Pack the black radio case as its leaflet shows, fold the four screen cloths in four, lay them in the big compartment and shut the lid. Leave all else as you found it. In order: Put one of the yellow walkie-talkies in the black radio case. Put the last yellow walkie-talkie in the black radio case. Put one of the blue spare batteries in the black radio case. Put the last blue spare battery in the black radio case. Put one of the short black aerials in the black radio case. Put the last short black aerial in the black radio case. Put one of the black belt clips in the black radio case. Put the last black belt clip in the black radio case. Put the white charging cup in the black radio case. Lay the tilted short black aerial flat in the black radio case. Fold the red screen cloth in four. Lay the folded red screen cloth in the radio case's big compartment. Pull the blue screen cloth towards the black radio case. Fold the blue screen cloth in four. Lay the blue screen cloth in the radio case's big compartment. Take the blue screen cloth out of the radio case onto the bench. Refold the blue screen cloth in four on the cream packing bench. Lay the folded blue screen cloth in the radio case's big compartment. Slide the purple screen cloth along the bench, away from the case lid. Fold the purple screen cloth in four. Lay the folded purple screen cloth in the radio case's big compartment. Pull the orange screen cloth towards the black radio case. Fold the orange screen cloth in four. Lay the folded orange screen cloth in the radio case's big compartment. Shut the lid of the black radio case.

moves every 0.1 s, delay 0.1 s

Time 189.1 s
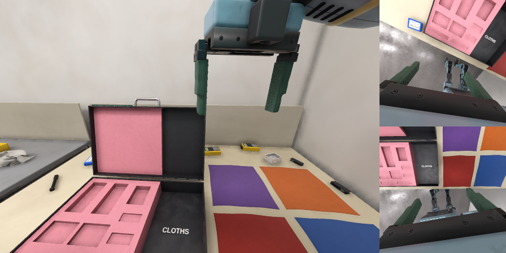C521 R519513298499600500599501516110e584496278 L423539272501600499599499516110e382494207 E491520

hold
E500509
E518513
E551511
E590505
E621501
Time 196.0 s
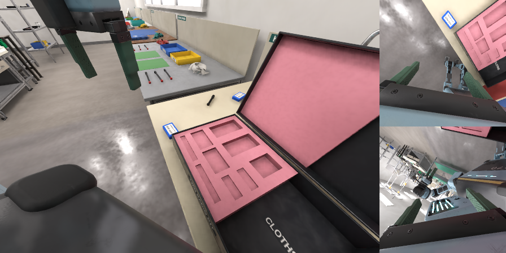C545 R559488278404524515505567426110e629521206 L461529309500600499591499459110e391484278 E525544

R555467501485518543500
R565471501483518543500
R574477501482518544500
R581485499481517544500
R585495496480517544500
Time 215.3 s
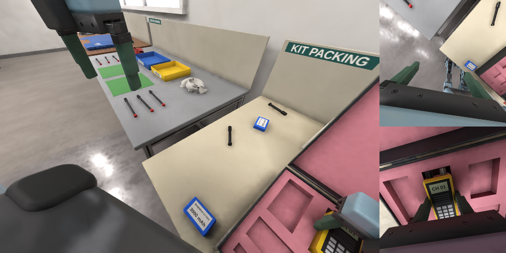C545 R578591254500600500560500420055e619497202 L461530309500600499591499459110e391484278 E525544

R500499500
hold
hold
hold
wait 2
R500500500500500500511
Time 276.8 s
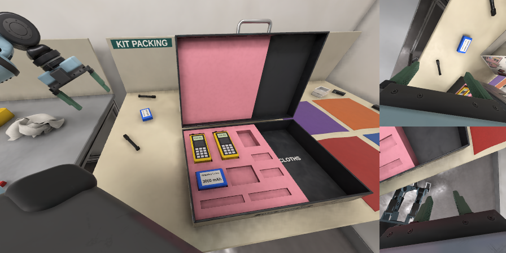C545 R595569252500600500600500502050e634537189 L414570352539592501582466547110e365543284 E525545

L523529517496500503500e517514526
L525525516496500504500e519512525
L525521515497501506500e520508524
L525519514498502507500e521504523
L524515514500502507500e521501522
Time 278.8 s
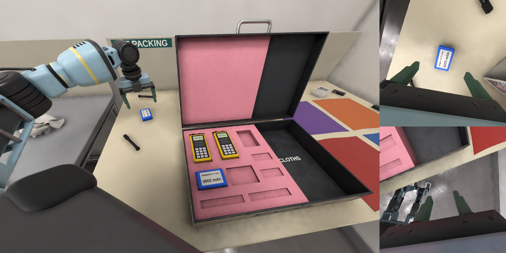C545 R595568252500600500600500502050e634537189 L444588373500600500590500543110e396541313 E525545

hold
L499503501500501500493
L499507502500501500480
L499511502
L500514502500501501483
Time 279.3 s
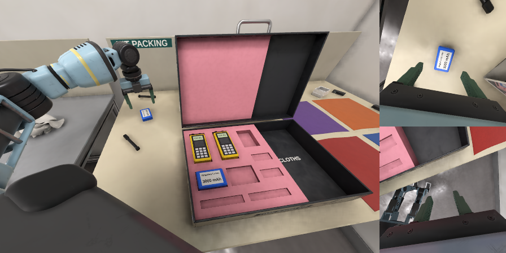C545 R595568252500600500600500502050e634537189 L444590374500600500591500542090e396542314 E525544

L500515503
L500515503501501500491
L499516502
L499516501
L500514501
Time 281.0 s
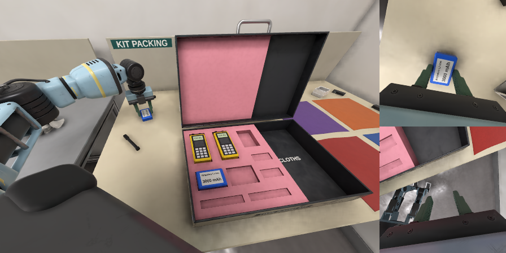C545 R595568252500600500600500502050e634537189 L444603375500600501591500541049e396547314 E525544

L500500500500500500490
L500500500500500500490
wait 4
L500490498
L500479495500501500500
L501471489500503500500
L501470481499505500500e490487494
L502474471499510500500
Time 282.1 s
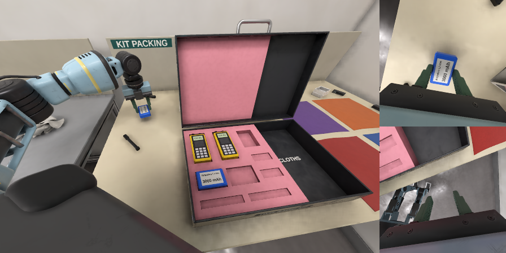C545 R595569252500600500600500502050e634537189 L444593370500600500593500537049e393544312 E525545

L503479463500515500500
L503483458500517501500
L504483457499517500500
L504484457499517500500
L504484457499517500500
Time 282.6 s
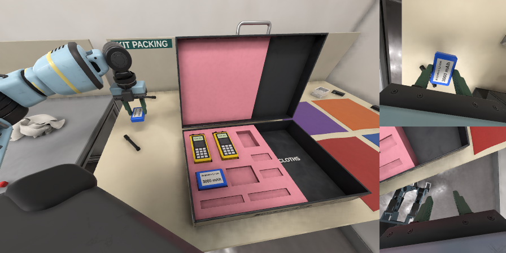C545 R595569252500600500600500502050e634537189 L446584349500600501600500508049e383541305 E525544

L507485458499518500500
L510486461499518500500
L518491466499517500500e502494502
L525495471499517500500e510493509
L529497473500517500500
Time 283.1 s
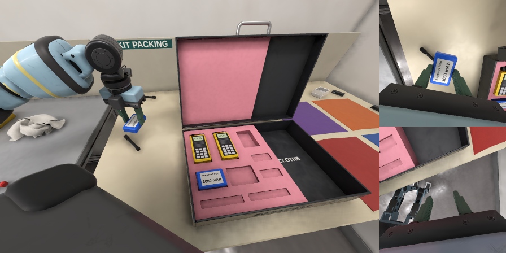C545 R595569252500600500600500502050e634537189 L454578329500600500597500475049e382539304 E525544

L530497474500517500500
L530497474500517500500
L530498474499518500500
L530498474499518500500
L530498474500517500500
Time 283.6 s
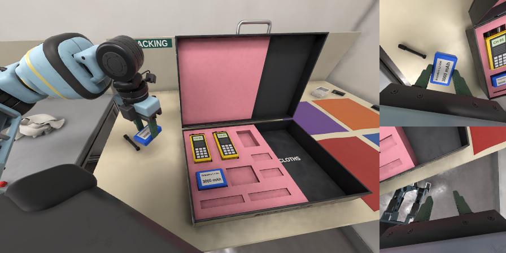C545 R595569252500600500600500502050e634537189 L470576315499600500584500445049e394537313 E525544

L530498474500517500500e530492516
L531498475500517499500
L536499479500516499500
L540501483499515500500
L544502487499515500500
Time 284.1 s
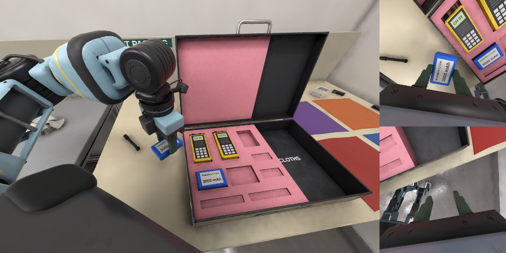C545 R595569252500600500600500502050e634537189 L488575303499600500563500422049e415534321 E525544

L546503488500515500500
L546503488500515500500
L546503488500515499500e549497502
L546503489500515499500
L546502489500515499500
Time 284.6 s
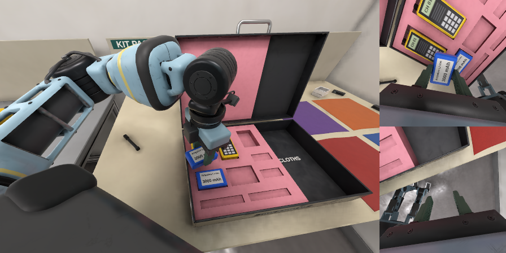C545 R595569252500600500600500502050e634537189 L513577296499600499538500408049e442534324 E525544

L546503489500515500500
L545504489501515500500
L539508491500512499500
L532512493500508499500
L521514496500505499500e518503494
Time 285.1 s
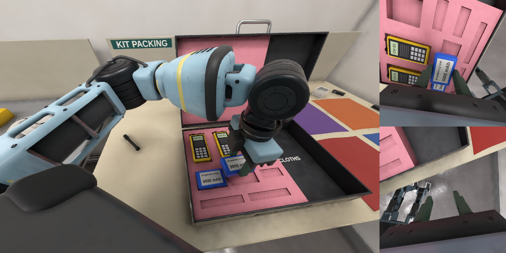C545 R595569252500600500600500502050e634537189 L534580291499600499517499401049e461535320 E525544

L513514499e509504497
L506508500
L502503500
hold
hold
hold
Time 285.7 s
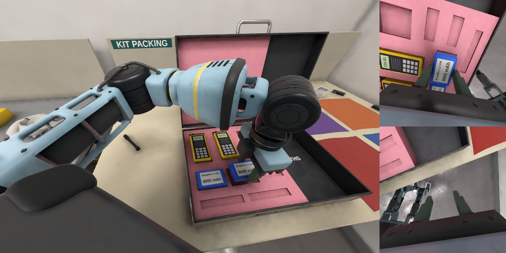C545 R595569252500600500600500502050e634537189 L539585291500600500514500401049e467537318 E525544

L500501500
L500502500
L500503500
L500504500
L500505500
L500505500
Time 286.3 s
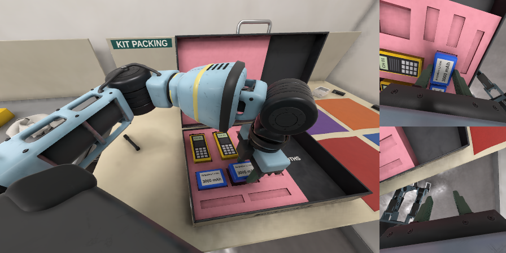C545 R595569252500600500600500502050e634537189 L539587291500600500514500401049e467538318 E525544

L500505500
L500505500
L500505500501501500500
L500506500
L500500500500500500500
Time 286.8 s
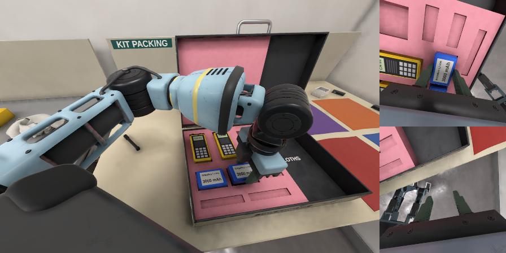C545 R595569252500600500600500502050e634537189 L539589291501600500513500401049e467539319 E525544

hold
hold
hold
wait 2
L500500500500500501500
hold
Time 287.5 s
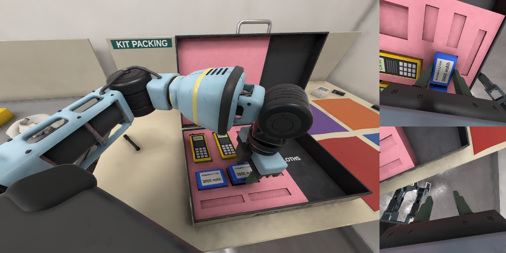C545 R595569252500600500600500502050e634537189 L539589290500600500513500401049e467539318 E525544

L500500499
L500501499500501501500
L500501499
L499503499
L499504499
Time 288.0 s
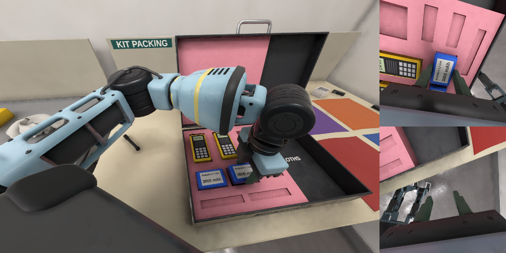C545 R595569252500600500600500502050e634537189 L539589290500600500513500401049e467539318 E525544

L499505499
L499506499
L500500500500500500500
L500499500500500501500
hold
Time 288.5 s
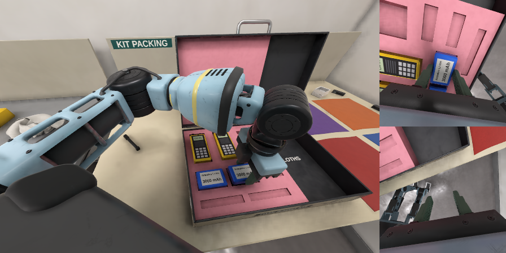C545 R595569252500600500600500502050e634537189 L539589290500600500513500401049e467540318 E525544

hold
hold
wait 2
L499499499500500501500
hold
L499500500
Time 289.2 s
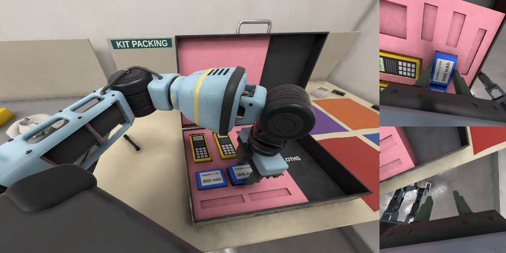C545 R595569252500600500600500502050e634537189 L539589290499600500513500401049e468539318 E525544

L499501500
L499502500
L500502500
L500502500
L500502500
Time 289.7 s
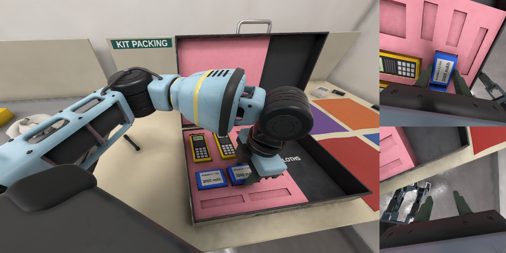C545 R595569252500600500600500502050e634537189 L538590290499600500513500401049e467540318 E525544

L500503500
L500503500
L500502500
L500502500
hold
L500502500
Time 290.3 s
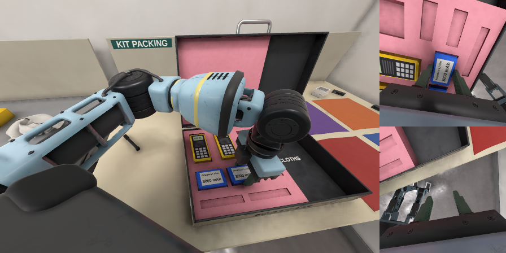C545 R595569252500600500600500502050e634537189 L539591290499600500513500401049e467541318 E525544

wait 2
L500501500501500499510
L500500500501500499508
hold
L500500500500500500500
L500500500
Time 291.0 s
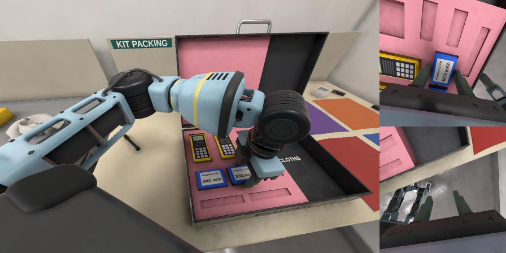C545 R595569252500600500600500502050e634537189 L539591290499600500513500401057e467541318 E525544

hold
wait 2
L500490500
L499480500
L495473502500501500500
L488473504500503500497
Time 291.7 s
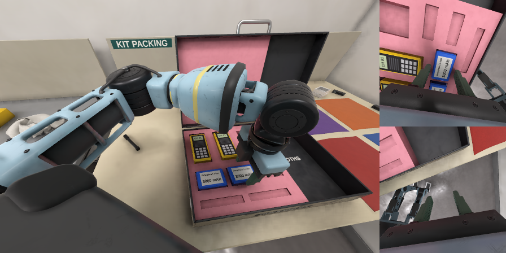C545 R595569252500600500600500502050e634537189 L538584290499600500512500401057e467537318 E525544

L474481508500506500500
L462491511500508500500e463497511
L456497513500509500500e456500511
L455498513500509500496e456501508
L455498512499509501500e454503506
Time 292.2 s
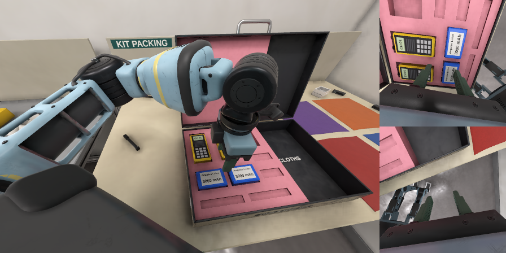C545 R595568252500600500600500502050e634537189 L518578296500600501498501400050e447535323 E525544

L455499513499510501500e454505503
L455499513500510500500e452505500
L455498513500510500496e450503497
L455498513500509501500e451503494
L455499513500509501500e453502490
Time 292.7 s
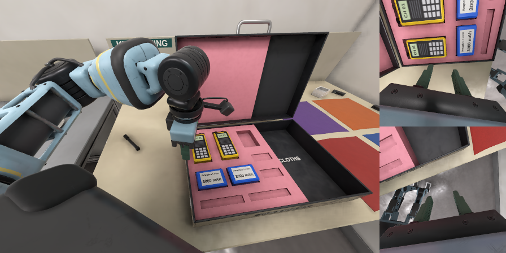C545 R595569252500600500600500502050e634537189 L494577303500600500480500402046e421538323 E525544

L456500515500510500500
L457503517500511500495
L458506519500511501500
L459508521500512501497
L460509522500512501500
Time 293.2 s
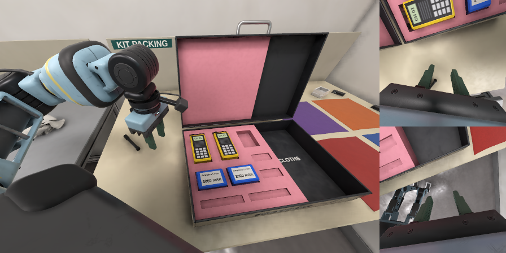C545 R595569252500600500600500502050e634537189 L471579313500600499460500408038e395542313 E525544

L460510523501512501500
L460510523501512500500
L460510522500512500495
L460510522500512501500
L462511521500511501500
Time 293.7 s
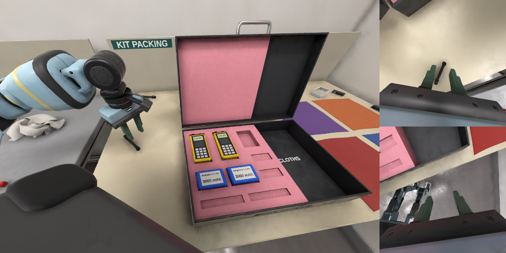C545 R595569252500600500600500502050e634537189 L449585325500600499441500420033e377544300 E525544

L470516516500509500500
L480521511501506500500
L489521507
L495518503
L499510501
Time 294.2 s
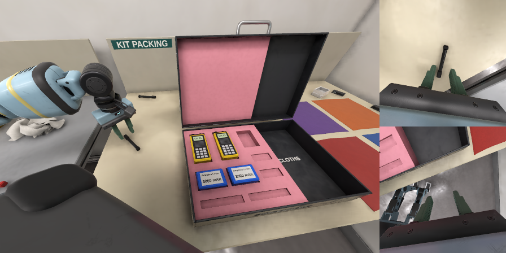C545 R595569252500600500600500502050e634537189 L439595330500600500433500425033e371546293 E525544

L500503500
hold
hold
L501503501500501500497
L501507501
L501511501
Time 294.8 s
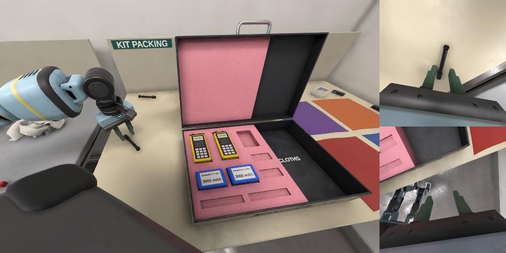C545 R595569252500600500600500502050e634537189 L439597331500600500433500426030e371546293 E525544

L502513502
L502515502
L501514501
L500511501500500500497
L500507500
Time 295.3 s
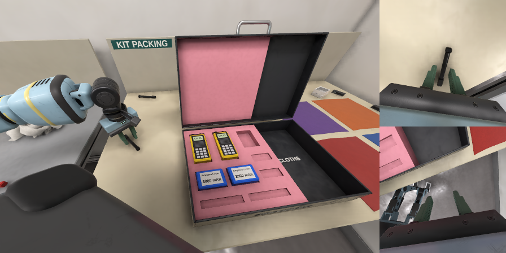C545 R595569252500600500600500502050e634537189 L440604331500600500433500426028e372548294 E525544

L500504500
hold
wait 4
L500501500
L500503500
L500504500
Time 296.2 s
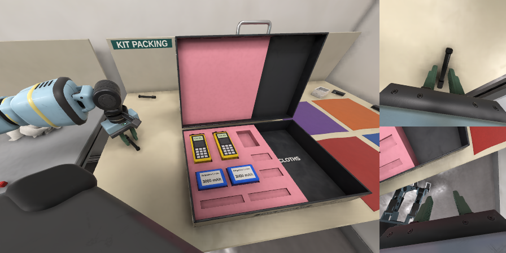C545 R595569252500600500600500502050e634537189 L440605331500600500433500426027e372548294 E525544

L500504500
L500505500
L500505500
hold
L500500500
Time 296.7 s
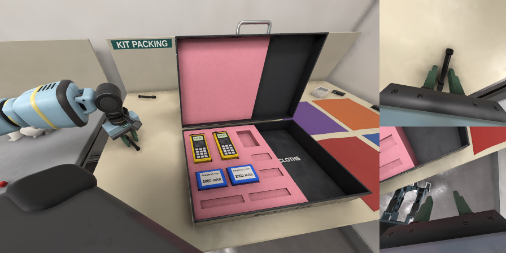C545 R595569252500600500600500502050e634537189 L440607331500600500433500426027e372548294 E525544

L500499500
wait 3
L500501500
L500502500
L500503500
L500504500
L500500500
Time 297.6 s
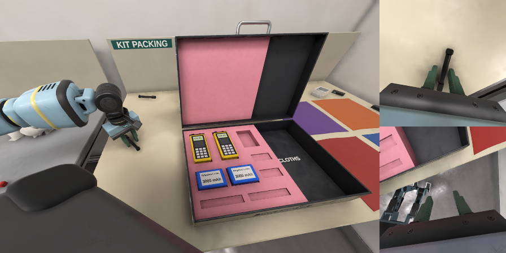C545 R595569252500600500600500502050e634537189 L440608331500600500433500426027e372549294 E525544

hold
hold
hold
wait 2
L500499500
L500497500
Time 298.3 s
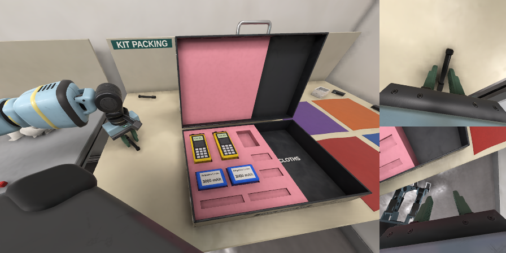C545 R595569252500600500600500502050e634537189 L440607331500600500433500426027e372548294 E525544

hold
hold
hold
L500500500500500500473
hold
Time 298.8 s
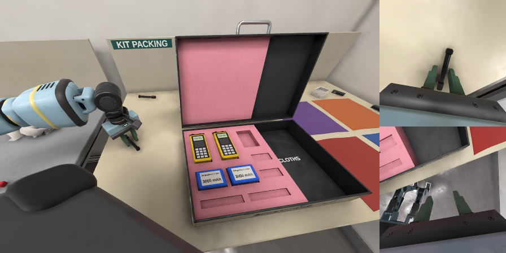C545 R595569252500600500600500502050e634537189 L440607331500600500433500426019e372548294 E525544

hold
hold
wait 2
L500490500
L502480498
L506472495500498500500
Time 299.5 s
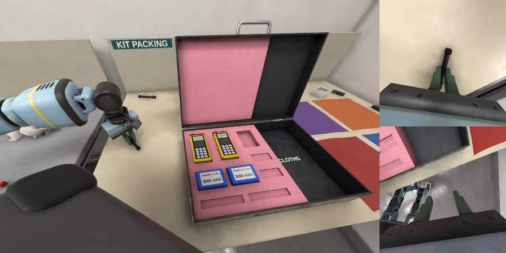C545 R595569252500600500600500502050e634537189 L440604331500600500433500426011e372548294 E525544

L512470490500496500500
L522474483500493500500
L531480477500490500500
L536483475500488500500
L536484474499487500500e525498524
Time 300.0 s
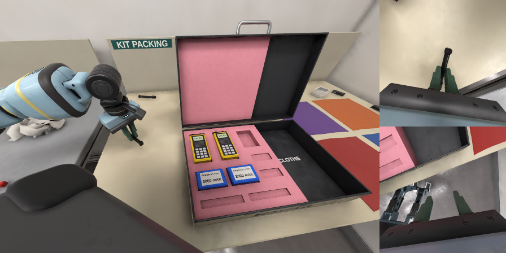C545 R595569252500600500600500502050e634537189 L451590323500600501443501418011e379547301 E525544

L536484474499487500500
L536483474499488500500
L536483474500488500500
L536484474500488499500
L536488473500488499500e541492521
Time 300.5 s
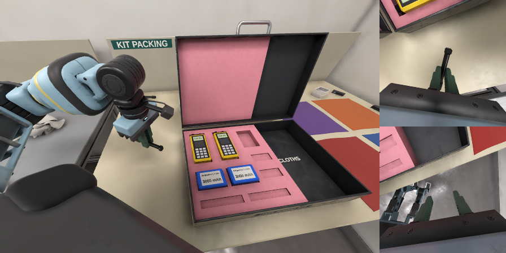C545 R595569252500600500600500502050e634537189 L470581309499600501463500407011e398545315 E525544

L537493473499488500500e542486519
L539498473499488500500e545482516
L539501473499488499500e548486512
L539502473500489499500e550492510
L538502473500489499500e551495507
